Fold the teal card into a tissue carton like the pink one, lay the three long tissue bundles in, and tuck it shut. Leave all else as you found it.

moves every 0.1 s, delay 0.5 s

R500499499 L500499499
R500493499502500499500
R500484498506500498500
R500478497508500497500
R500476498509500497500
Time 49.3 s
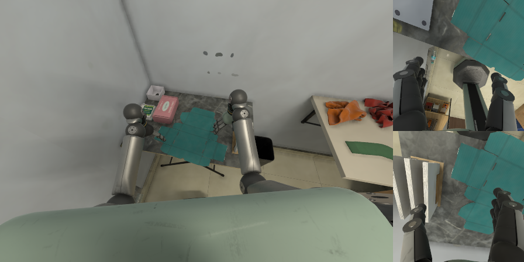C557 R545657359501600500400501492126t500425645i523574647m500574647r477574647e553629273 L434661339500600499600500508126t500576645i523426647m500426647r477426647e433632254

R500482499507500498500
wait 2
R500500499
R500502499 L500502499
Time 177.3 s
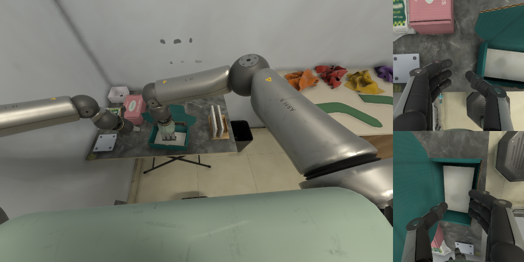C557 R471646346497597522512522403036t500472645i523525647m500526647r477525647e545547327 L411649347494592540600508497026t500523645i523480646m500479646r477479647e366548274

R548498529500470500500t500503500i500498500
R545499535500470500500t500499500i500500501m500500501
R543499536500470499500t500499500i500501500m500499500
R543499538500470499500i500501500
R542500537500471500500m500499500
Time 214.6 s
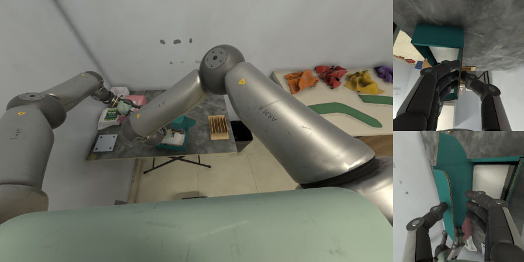C557 R464634349502570571497571430033t500471645i523521646m500522647r477522646e516535316 L423649371571571497507497600000t500511643i523496645m500496646r477496646e397564304

R556487508482507504500t500501500e577487511
R544492509485504508500t500502500e577503509
R530499509489501512500e572513505
R520504509492498514500
R514507510493496516500
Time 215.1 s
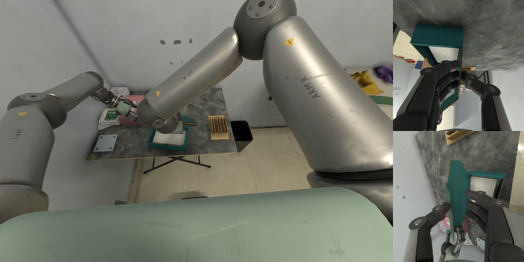C557 R485624348503585553492553416030t500474645i523521646m500522647r477522646e540518321 L423649371571571497507497600000t500511643i523496645m500496646r477496646e398564305

R514510512493495521500
R517511515492495525500
R519512516492495526500
R517512515493495526500
R514510513494495523500e534530482
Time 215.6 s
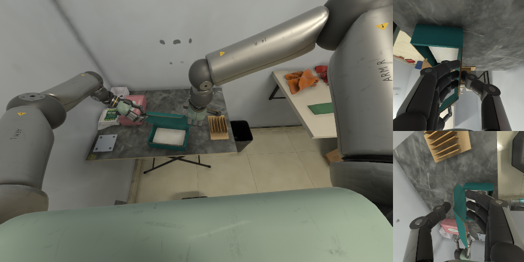C557 R499623353487593535483533407028t500476645i523521646m500522647r477522646e577523322 L422648371571571497507497600000t500511643i523496645m500496646r477496646e397564304

R511508511495496518500
R505509508496497513500
R499511505497498508500
R491513503499499505500
R486514502
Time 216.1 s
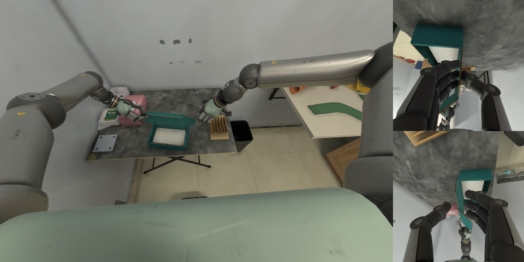C557 R506629361445581519482511402028t500476645i523521646m500522647r477522646e608542312 L422648371571571497507497600000t500511643i523496645m500496646r477496646e396564304

R490510500
hold
hold
hold
hold
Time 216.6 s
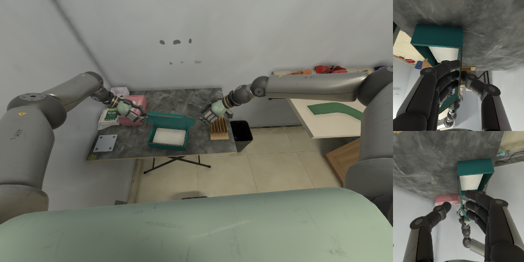C557 R505636365430571512486502401028t500476645i523521646m500522647r477522646e608550312 L422649371571571497507497600000t500511643i523496645m500496646r477496646e397564304

hold
R499499500
hold
R499499499
hold
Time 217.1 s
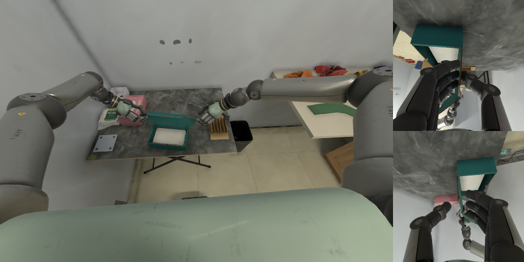C557 R504637365430571512485503401028t500476645i523521646m500522647r477522646e607551313 L422649371571571497507497600000t500511643i523495645m500496646r477496646e397564305

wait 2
R494506500t500504500i500497500m500497500r500498500 L501498500502502500500t500481490
R488512500501499500500t500505500i500496500m500495500r500496500 L501497502503503500500
R484516501501498500500t500505500 L501498501502503500500t500482491
R484517502501498500500t500505500i500496500m500495500r500496500 L501499499
R484515501502498500500t500505500i500496500m500495500r500496500 Lt500483492m500513493r500512494
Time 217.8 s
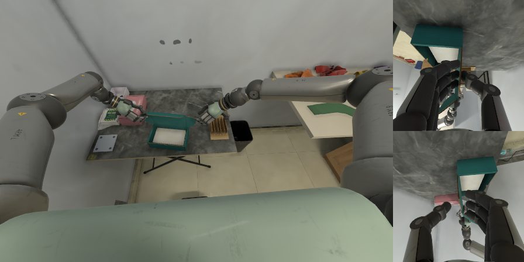C557 R504637365430571512485503401028t500476645i523521646m500522647r477522646e607551313 L422649371571571497507497600000t500511643i523495645m500496646r477497646e397564305

R486513500t500505500i500496500m500495500
R492507500501499499500t500505500i500496500m500495500r500496500
R498502500t500505500i500496500m500495500r500496500
R501499499t500505500i500496500m500495500 Lr500511494
Rt500505500i500496500m500495500r500496500 Li500509496
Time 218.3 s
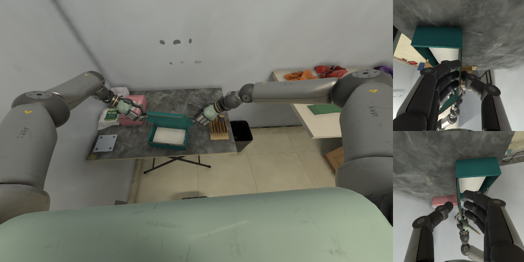C557 R497645366430570511488504401017t500482645i523517646m500517647r477518646e599556317 L422648372570571496511495599000t500511644i523495645m500496646r477497646e399563306

Rt500505500i500496500m500495500r500496500
R500499499500501500500t500505500i500496500m500495500 L501499497500499499500
R500500498500503501500t500500499i500496501m500499500r500496501 L501500496500496499500
R500500496500506501500t500499499i500495500r500496500 L501501495500494499500
R499500495500510501500t500499499i500501500m500500499r500495500 L502500493500491499500
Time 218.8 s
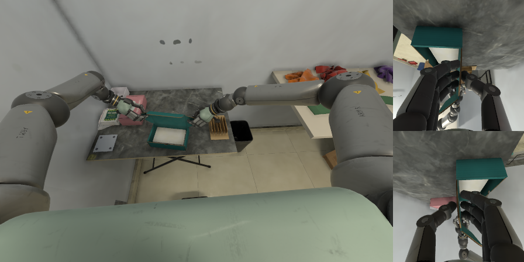C557 R494648366430571511490505401004t500488645i523511646m500510647r477513646e597557318 L422648372570571496511495599000t500511644i523495645m500496646r477497646e399563306

R499500494500513501500t500506498i500498499m500496498r500499499e503504498 L502500492500487499500
R498499493500515500500t500516494i500494497m500491497r500495498 L501499491500484499500
R497499492500518500500t500523488i500489495m500488495r500491495 L501499491500482499500
R496499492500520501500t500524487i500489494m500487494r500488494 L502498492500480499500
R497500492500521502500i500490495 L504499492499479499500
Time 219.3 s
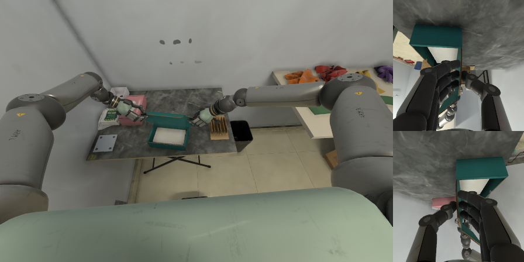C557 R494648365431570516483505402001t500489645i523506647m500508647r477508647e599559317 L422649371571570500505495600000t500511644i523496645m500496646r477497646e392566301

R496500492499522502500t500522488m500487494 L505499491499477498500
R494500492499525501500 L506499490500475498500
R492500492500526501500 L506499490500474498500
R491500492500526501500e474514510 L508498491500475498500
R491500493499526501500 L509498492500475498500e491500477
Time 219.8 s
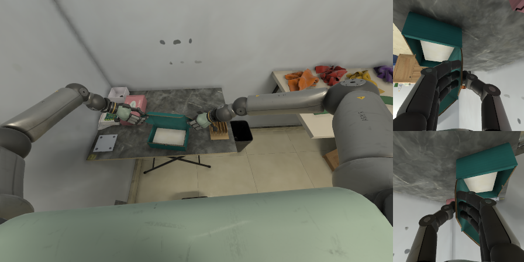C557 R493648363438570537453504412000t500491645i523505646m500506647r477508646e601562316 L423649368568570522473495596000t500512644i523497645m500496646r477496646e372575277

R490500494499526500500 L510499492500474498500
R490500495500525500500 L511499493499474499500t500482491i500506497m500512494r500513494
R489499497500526501500 L512499494499475499500
R489498498500525501500 L512499495500476499500
R489498498500524500500 L512500495500477499500
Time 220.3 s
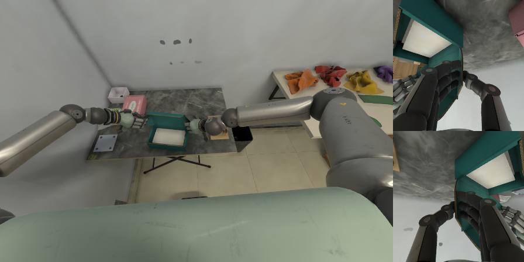C557 R489648359462569562416502447000t500491645i523505646m500506646r477508646e591570319 L425649364550569553429497570000t500512644i523497645m500497646r477496646e364578258

R491499498499522500500 L512499497500479499500
R493501498499520500500e454549458 L511500497500481499500
R495502499500517500500e470525474 L510500498500485500500
R497500499500513500500e481510488 L509500499499489500500
R499500499 L506499500500494500500
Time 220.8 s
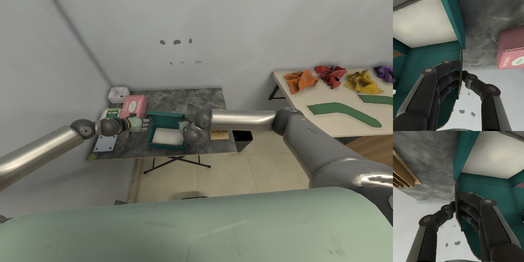C557 R484648359492569572401500489000t500491645i523505646m500506646r477507646e567600311 L429649362522569569405499531000t500512644i523496645m500497646r477497646e364582254

R500500499500502500500m500487494r500490496 L503499500
hold
R500499498 L502499499500500500500
hold
hold
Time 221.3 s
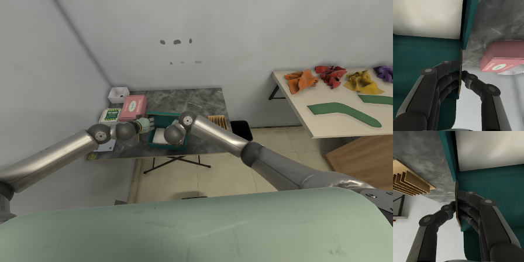C557 R482648359511570571401499516000t500491645i523505646m500506646r477507646e553615297 L432649361505570572400500506000t500512644i523496645m500497646r477497646e369589258

R499500494504499499500 L500502495504499500500t500483492m500511495r500510495
R498502489508499499500t500519490i500491496m500488494r500492496 L498505491508499499500t500485493i500507497m500510495r500509495
R498505487511499499500t500518491i500492497m500489495r500493497 L498507487511500499500t500486493i500506497m500509495
R499507487512500499500t500517491 L499508486513500499500t500487494m500509496r500508496
R500509488512500499500t500516492i500493497r500494498 L499510487513500499500t500488495i500505498
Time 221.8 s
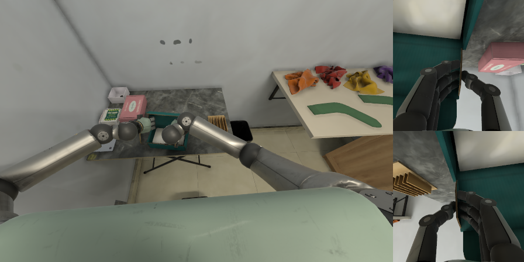C557 R482648359511569571401500516000t500491645i523505646m500506646r477507646e553615297 L432649361504569572400500506000t500512644i523496645m500497646r477497646e369589258

R500509489512500499500m500490496 L498510488513500499500m500508496r500507496
R499509490511500499500 L499511489511500499500
R499509490509500499500t500515493 L499511489509499499500t500489495
R500509491506500500500 L499510490507499500500r500507497
R501509492503500500500 L499510491504500500500
